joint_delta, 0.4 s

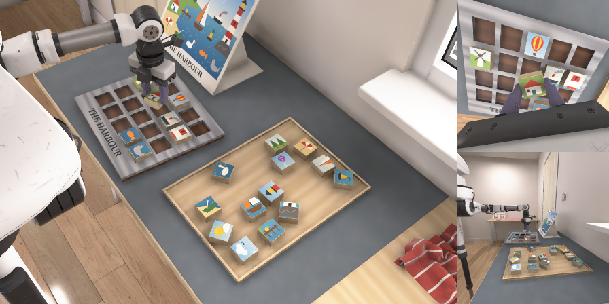R joints -85 88 88 109 91 92 -38, 650 237 87, 0 0 -100, 23 -97 0, 44. Torso joints 587. Base. Camera 100 -552 982, 47 44 -76, 71 -71 3

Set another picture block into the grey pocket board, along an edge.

R449495505389515494871490 B500500500
